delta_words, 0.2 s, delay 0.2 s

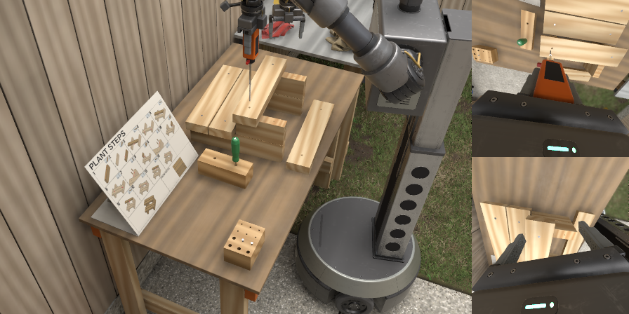R 195 1026 1736, 0 100 0, 100 0 5, 106. L 49 866 1397, 1 100 -1, 42 0 91, 42. Base. Camera 1338, 0 70 72, 100 0 0

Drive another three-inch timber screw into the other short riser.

R near 1 L left 1 down 20 away 7 tipaway 0 close 16 B500500500
